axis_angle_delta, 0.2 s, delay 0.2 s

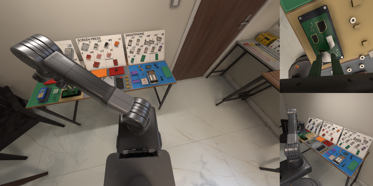R 386 561 848, 0 0 -100, 99 -13 0, 21. Base. Camera -101 -1 1514, 52 -3 -85, -6 -100 0

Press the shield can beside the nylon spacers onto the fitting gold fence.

position: -0.9 -0.3 -0.8; rotation: 0.00 0.00 1.00 15.9; gripper: 1.2
